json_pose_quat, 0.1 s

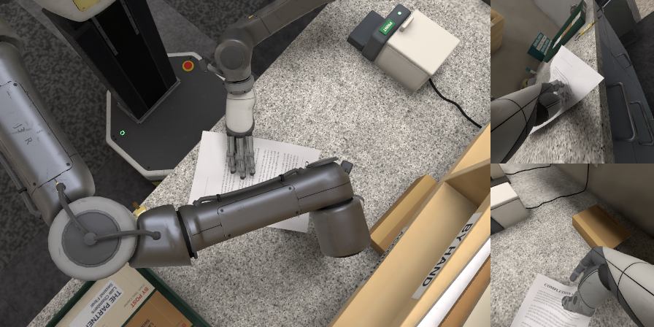R 646 -32 132, -62 6 -78, 72 46 -53, 19, tips 15 26 134, 17 76 135, 7 47 80, -11 43 71. L 421 -5 -13, 23 14 -96, -55 83 -1, 39, tips 31 -105 100, 29 -155 104, 4 -166 110, -19 -156 106. Camera 623 -233 953, -15 17 -97, 75 66 -1
{"right": {"position": [0.646, -0.032, 0.132], "rotation": [0.296, -0.500, -0.801, 0.145], "gripper": 0.019, "thumb": [0.015, 0.026, 0.134], "index": [0.017, 0.076, 0.135], "middle": [0.007, 0.047, 0.080], "ring": [-0.011, 0.043, 0.071]}, "left": {"position": [0.421, -0.005, -0.013], "rotation": [0.134, -0.287, 0.948, 0.034], "gripper": 0.039, "thumb": [0.031, -0.105, 0.100], "index": [0.029, -0.155, 0.104], "middle": [0.004, -0.166, 0.110], "ring": [-0.019, -0.156, 0.106]}}

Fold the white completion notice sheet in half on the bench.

{"right": {"position": [0.656, -0.014, 0.115], "rotation": [0.311, -0.501, -0.788, 0.176], "thumb": [0.014, 0.026, 0.134], "index": [0.016, 0.076, 0.135], "middle": [0.007, 0.047, 0.079]}, "left": {"rotation": [0.134, -0.287, 0.948, 0.038], "gripper": 0.040, "thumb": [0.030, -0.104, 0.102], "index": [0.030, -0.154, 0.104], "middle": [0.004, -0.165, 0.110]}}
